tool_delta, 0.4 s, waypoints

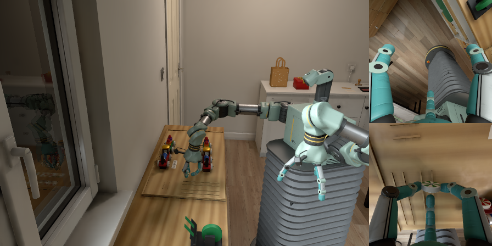R 26 855 1337, -14 99 1, 64 8 77, 29, tips 0 -26 146, 21 17 145, -12 7 141. L 406 567 834, 0 100 0, -96 0 29, 142, tips 0 82 147, 71 -41 147, -71 -41 147. Base. Camera 1697, 0 39 92, 100 0 0

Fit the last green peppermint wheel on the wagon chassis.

R547565468494496570487t500506498i498489498m495503502 L499500500500500500500 B500500500
